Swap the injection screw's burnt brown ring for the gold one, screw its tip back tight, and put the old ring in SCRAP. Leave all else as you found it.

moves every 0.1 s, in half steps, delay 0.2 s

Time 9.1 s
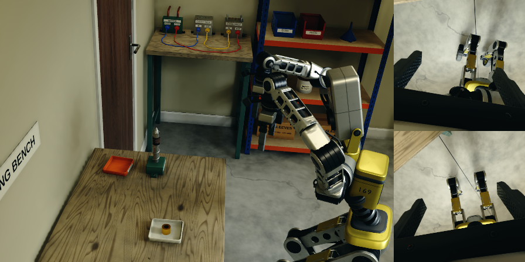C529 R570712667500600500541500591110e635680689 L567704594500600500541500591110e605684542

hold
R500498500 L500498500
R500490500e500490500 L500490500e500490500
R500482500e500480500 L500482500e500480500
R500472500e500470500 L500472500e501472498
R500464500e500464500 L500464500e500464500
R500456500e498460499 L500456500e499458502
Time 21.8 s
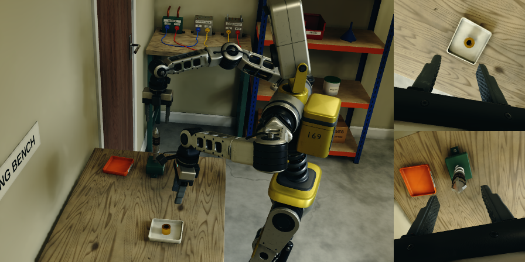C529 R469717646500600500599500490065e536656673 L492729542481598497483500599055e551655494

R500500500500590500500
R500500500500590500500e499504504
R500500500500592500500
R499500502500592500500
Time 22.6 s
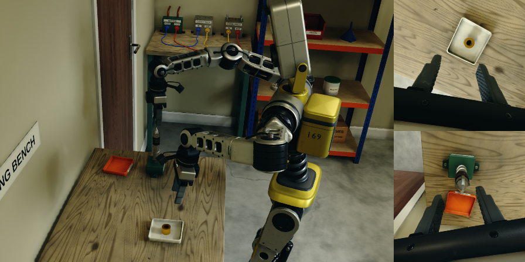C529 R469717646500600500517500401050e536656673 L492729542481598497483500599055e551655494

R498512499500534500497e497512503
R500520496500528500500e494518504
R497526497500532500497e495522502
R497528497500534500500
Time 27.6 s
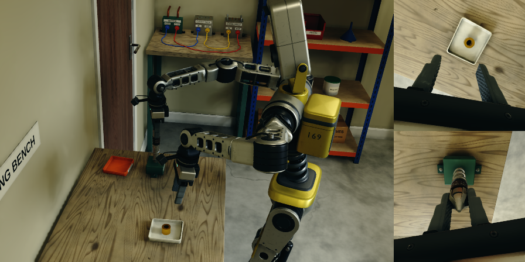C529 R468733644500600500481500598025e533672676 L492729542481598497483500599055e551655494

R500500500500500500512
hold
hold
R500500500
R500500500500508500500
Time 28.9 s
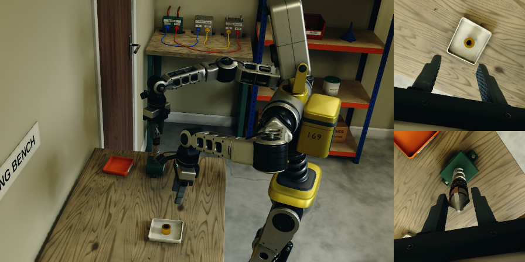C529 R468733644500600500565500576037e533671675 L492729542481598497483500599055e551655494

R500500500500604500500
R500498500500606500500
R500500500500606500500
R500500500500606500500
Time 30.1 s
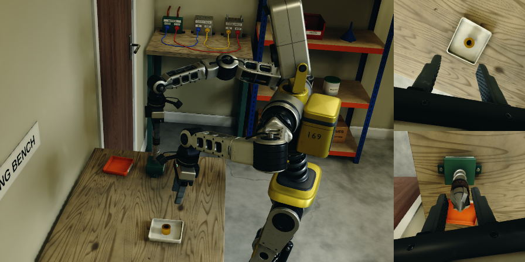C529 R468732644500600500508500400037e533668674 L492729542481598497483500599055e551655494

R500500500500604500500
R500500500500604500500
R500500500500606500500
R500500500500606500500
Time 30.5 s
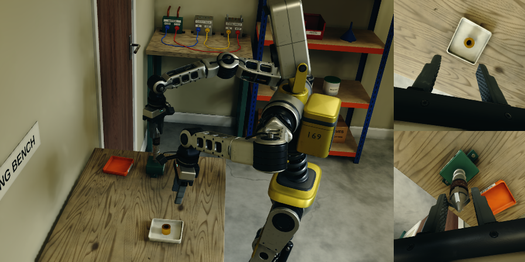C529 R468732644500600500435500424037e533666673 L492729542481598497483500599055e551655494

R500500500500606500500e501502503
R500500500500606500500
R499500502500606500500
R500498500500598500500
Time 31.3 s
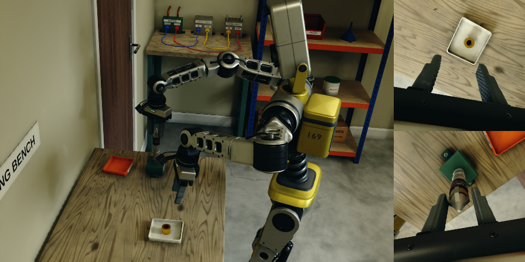C529 R468732644500600500416500554037e534665672 L492729542481598497483500599055e551655494

hold
hold
hold
R499500502500492500500
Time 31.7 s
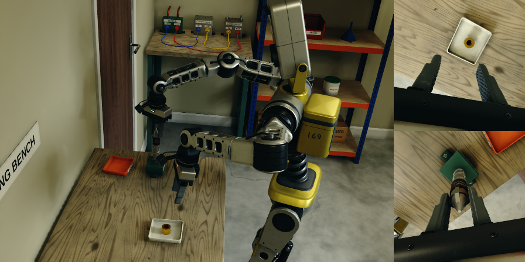C529 R468732644500600500417500556029e534664672 L492729542481598497483500599055e551655494

R499500502500456500500
R499500502500416500500
R499500502500398500500
R499500502500394500500
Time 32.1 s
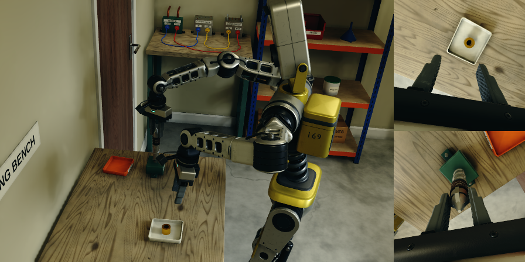C529 R468732644500600500410500544029e534665672 L492729542481598497483500599055e551655494

R499500502500394500500
R499500502500394500500
R499500502500394500500
R499500502500394500500
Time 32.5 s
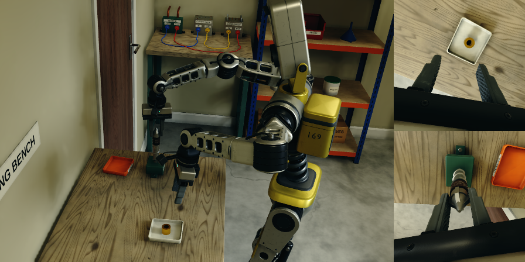C529 R468732644500600500405500469029e533666673 L492729542481598497483500599055e551655494

R499500502500394500500
R499500502500394500500
R499500502500392500500
R499500502500392500500
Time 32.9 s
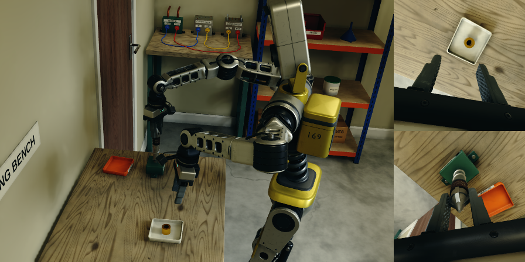C529 R468732644500600500455500411029e533668674 L492729542481598497483500599055e551655494

R499500502500394500500
R500500500500394500500
R500500500500394500500
R500500500500394500500
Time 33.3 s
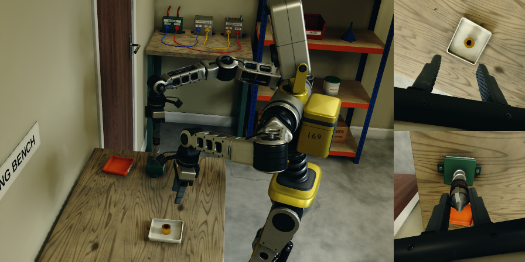C529 R468732644500600500532500405029e533669675 L492729542481598497483500599055e551655494

R500500500500394500500
R500500500500394500500
R500500500500394500500
R500500500500392500500e502498501
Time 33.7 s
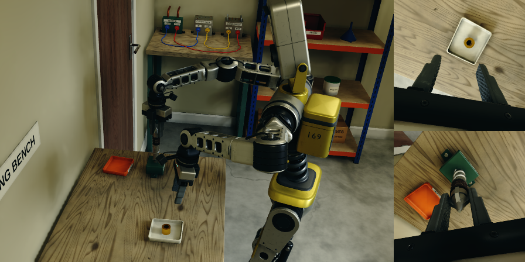C529 R468732644500600500590500456029e533670675 L492729542481598497483500599055e551655494

R500498500500392500500
R500498500500394500500
R500498500500394500500
R500498500500394500500
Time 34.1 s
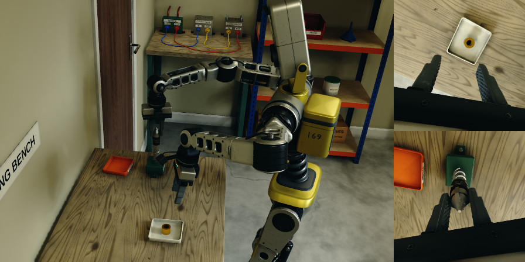C529 R468732644500600500594500534029e533671675 L492729542481598497483500599055e551655494

R500498500500394500500
R500496500500394500500
R500496500500392500500
R500496500500400500500
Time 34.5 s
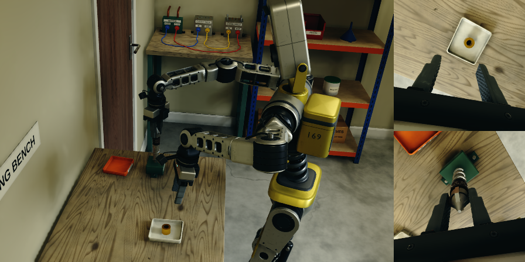C529 R468732644500600500543500590029e533672675 L492729542481598497483500599055e551655494

R500496500500438500500
R500496500500478500500
hold
hold
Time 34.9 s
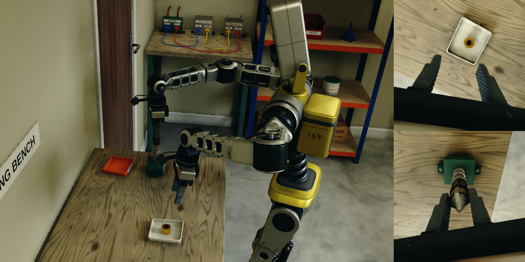C529 R468732644500600500478500598029e533672676 L492729542481598497483500599055e551655494

R500500500
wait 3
R500500500500500500510
R500500500500500500508
hold
hold
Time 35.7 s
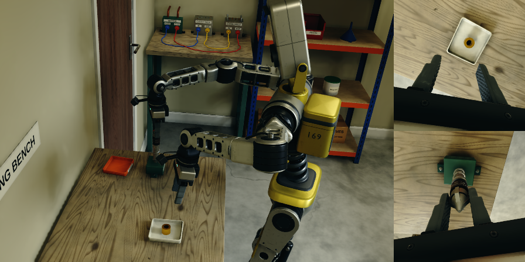C529 R468732644500600500477500597029e533672676 L492729542481598497483500599055e551655494

R500500500500516500500
R500498500500556500500
R500496500500590500500
R500498500500602500500
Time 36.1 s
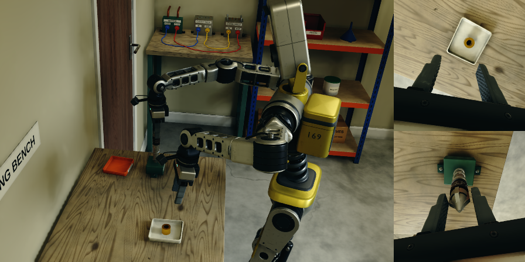C529 R468732644500600500481500598037e533672676 L492729542481598497483500599055e551655494

R500500500500604500500
R500500500498606499500
R500500500500606500500
R500502500500606500500
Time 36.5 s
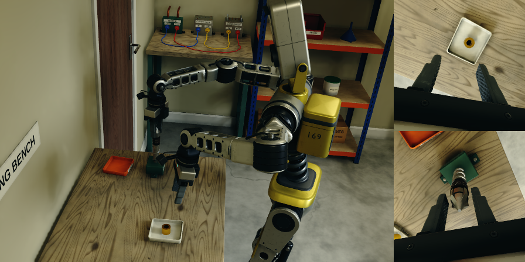C529 R468732644500600500550500587037e533672675 L492729542481598497483500599055e551655494

R501502498500606500500
R500500500500606500500
R500500500500606500500
R500500500500606500500
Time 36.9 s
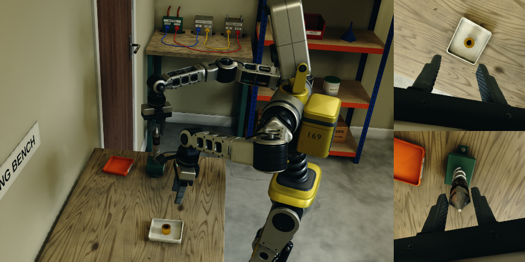C529 R468732644500600500597500526037e533672675 L492729542481598497483500599055e551655494

R500500500500604500500
R500500500500604500500
R500500500500606500500
R499500502502606501500e501488496
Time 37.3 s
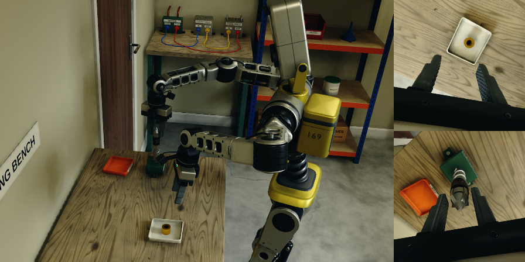C529 R468732644500600500586500450037e533671675 L492729542481598497483500599055e551655494

R499500502502606501500
R501500498500606500500
R501500498500606500500
R500500500500604500500
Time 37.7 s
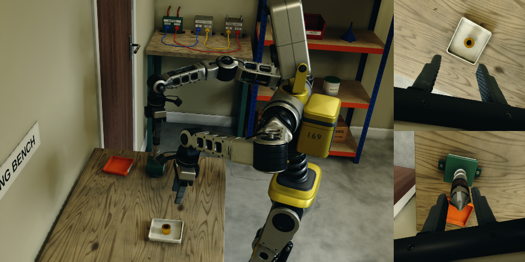C529 R468732644500600500535500406037e533669674 L492729542481598497483500599055e551655494

R500500500500604500500
R500500500500606500500
R500502500500606500500
R500502500500606500500
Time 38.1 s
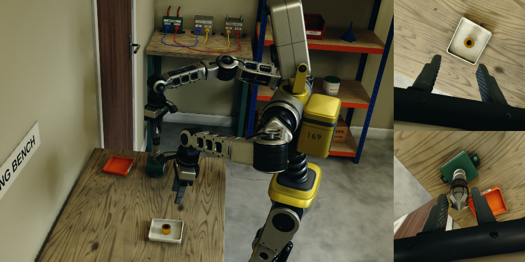C529 R468732644500600500450500413037e533668674 L492729542481598497483500599055e551655494

R500500500500606500500
R500500500500604500500
R500500500500604500500
R500500500500606500500
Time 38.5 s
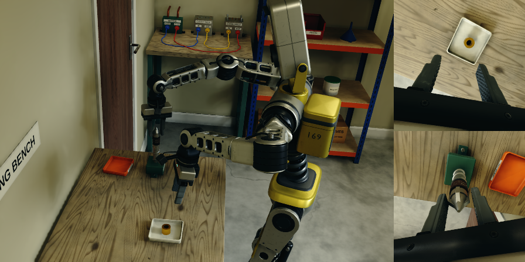C529 R468732644500600500403500475037e533668674 L492729542481598497483500599055e551655494

R500500500500590500500
R500500500500550500500
hold
hold
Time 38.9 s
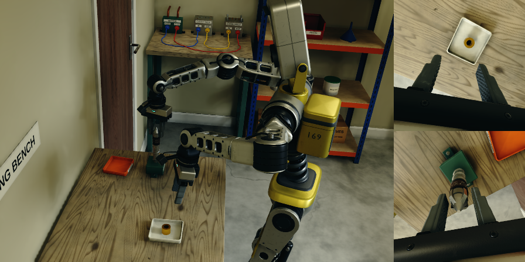C529 R468732644500600500409500540037e533667673 L492729542481598497483500599055e551655494

R500500500500498500463
hold
R500500500500500500500
hold
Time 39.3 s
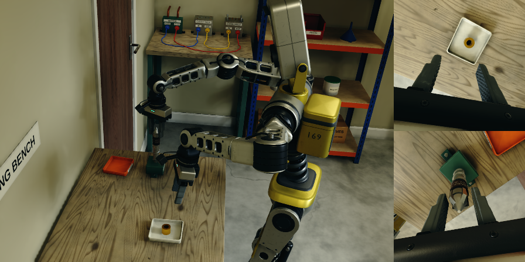C529 R468732644500600500415500552028e533666673 L492729542481598497483500599055e551655494

R500500500500484500500
R500500500500444500500
R500500500500410500500
R500500500500396500500
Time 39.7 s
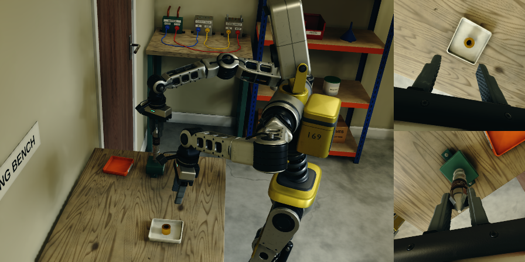C529 R468732644500600500412500548025e533667673 L492729542481598497483500599055e551655494

R499500502500394500500
R499500502500394500500e502496501
R499500502500394500500
R499500502500394500500
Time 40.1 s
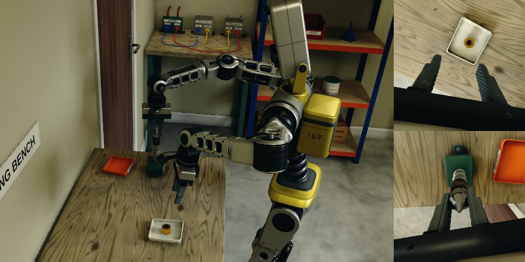C529 R468732644500600500401500488025e533668674 L492729542481598497483500599055e551655494

R500500500500394500500
R499500502500394500500
R500500500500394500500
R500500500500394500500
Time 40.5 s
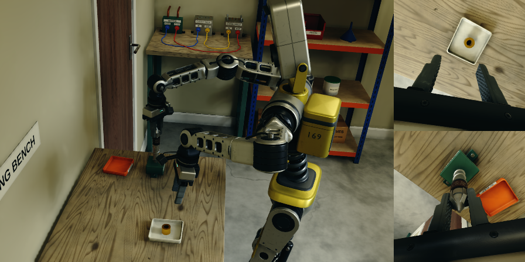C529 R468732644500600500446500416025e533668674 L492729542481598497483500599055e551655494

R500500500500394500500
R500500500500394500500
R500500500500394500500
R500500500500394500500
